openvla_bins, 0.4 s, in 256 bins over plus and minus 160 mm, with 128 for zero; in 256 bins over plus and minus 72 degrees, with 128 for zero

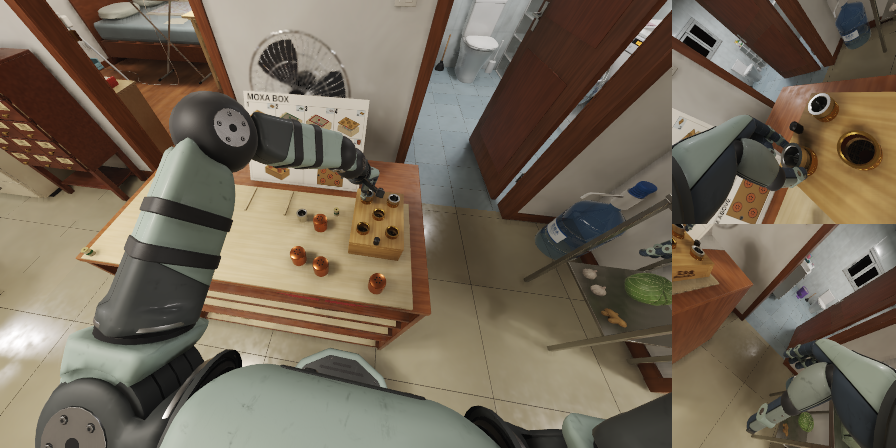R 506 86 339, 1 58 82, 23 -80 56, 81, tips 13 -10 103, 18 89 104, 3 90 105, -11 90 102. L 98 -97 686, 2 57 82, -55 69 -47, 19, tips 13 -16 105, 12 -60 106, 5 -37 57, -9 -35 51. Base. Head 11 54. Camera 614, 0 -58 -81

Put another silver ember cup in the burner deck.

128 128 128 128 128 128 255 128 128 128 128 128 128 128 128 128 128 128 128 128 132 133 128 128 128 15 128 128 128 128 128 128 128 128 128 128 128 128 128 128 128 128 128
